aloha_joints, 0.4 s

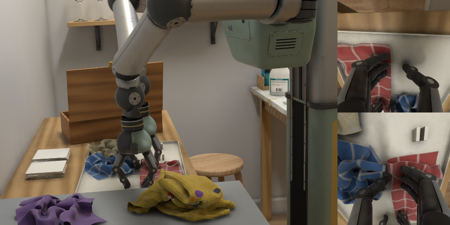R joints 96 10 -126 105 -54 -2 15, 423 -37 23, -2 1 -100, -98 21 3, 23, tips 0 -18 146, 23 23 147, 0 23 147, -23 22 147. L joints 94 21 -125 102 -58 -2 -24, 467 118 22, -2 2 -100, 98 -21 -3, 29, tips 0 29 144, 23 -21 147, 0 -18 146, -23 -21 146. Torso joints 717. Base. Camera 666 1471 511, -21 -95 -22, -97 22 -5
[1.648, 0.374, -2.177, 1.784, -1.010, -0.029, -0.411, 0.23, 0.000, 0.029, 0.144, 0.023, -0.021, 0.147, 0.000, -0.018, 0.146, -0.023, -0.021, 0.146, 1.677, 0.168, -2.203, 1.838, -0.941, -0.031, 0.255, 0.19, 0.000, -0.018, 0.146, 0.023, 0.023, 0.147, 0.000, 0.023, 0.147, -0.023, 0.022, 0.147, 0.717, 0.000, 0.000, 0.000]

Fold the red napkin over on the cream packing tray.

[1.647, 0.372, -2.178, 1.781, -1.009, -0.028, -0.413, 0.19, 0.000, 0.019, 0.145, 0.023, -0.023, 0.147, 0.000, -0.022, 0.147, -0.023, -0.022, 0.147, 1.675, 0.168, -2.204, 1.833, -0.940, -0.028, 0.251, 0.25, 0.000, -0.025, 0.149, 0.023, 0.023, 0.147, 0.000, 0.022, 0.147, -0.023, 0.022, 0.147, 0.716, 0.000, 0.000, 0.000]
